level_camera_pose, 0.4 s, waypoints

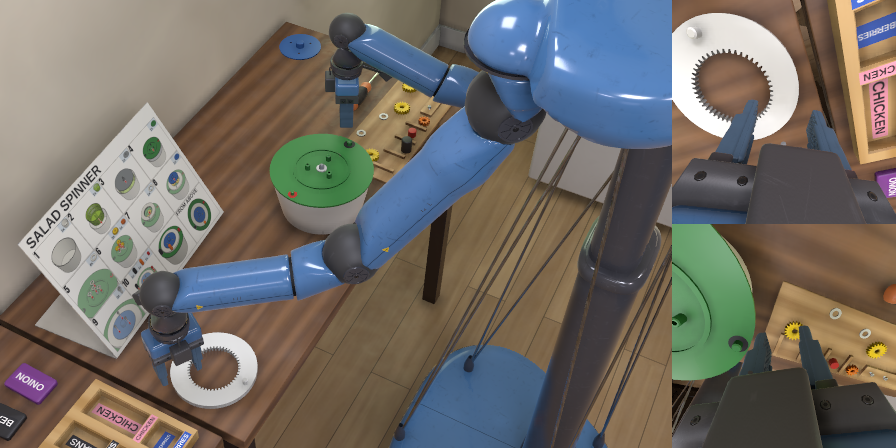R 26 1314 1517, 0 100 0, -1 0 100, 33. L -283 1401 915, 0 100 0, -86 0 -51, 56. Base. Camera 1458, 0 74 67, 100 0 0
R506828629500600500499500600033 L429850479500600500414500449056 B500500500

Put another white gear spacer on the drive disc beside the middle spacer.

R516851652500600500499500600033
